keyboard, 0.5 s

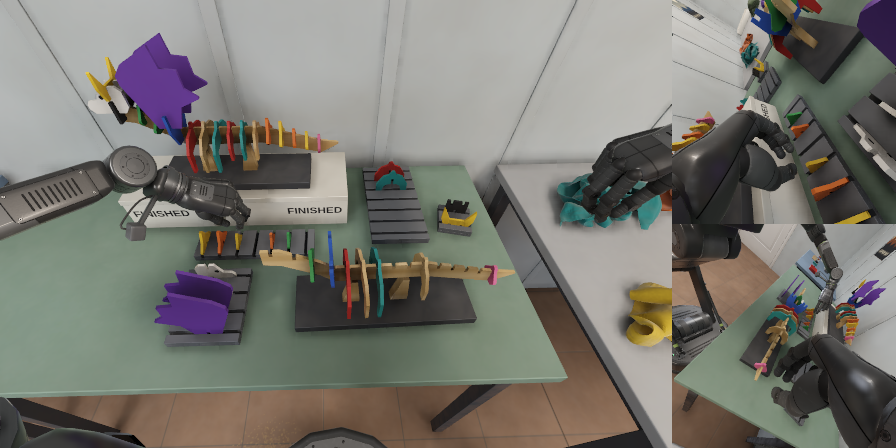R 405 332 323, -5 100 -1, -100 -5 -5, 13, tips 15 33 124, 24 61 126, 6 61 125, -10 40 66, -22 39 60. L -233 504 458, 5 95 32, -100 6 -1, 13, tips 15 -33 125, 23 -61 125, 6 -60 125, -10 -40 66, -21 -39 59. Base. Head 14 46. Camera 1400, 0 74 67, 100 1 0

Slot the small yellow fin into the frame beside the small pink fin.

L> a3 f14 w2 i1 x1
